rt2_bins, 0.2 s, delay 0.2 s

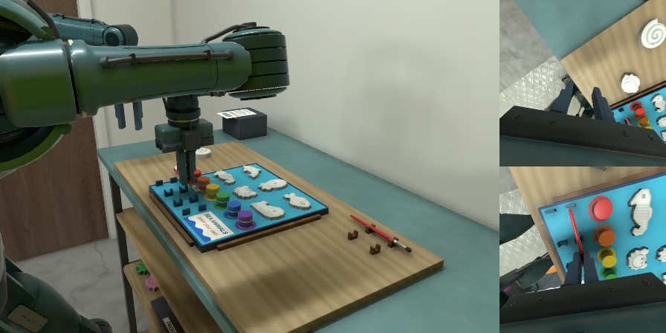R 372 53 75, 0 -1 -100, 100 0 0, 6. L 329 311 135, 0 0 -100, 71 -70 0, 35. Base. Camera 71 -711 431, 48 80 -38, 86 -51 1

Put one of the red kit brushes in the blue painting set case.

0 128 128 128 128 128 128 255 128 128 128 128 128 128 173 128 128 128
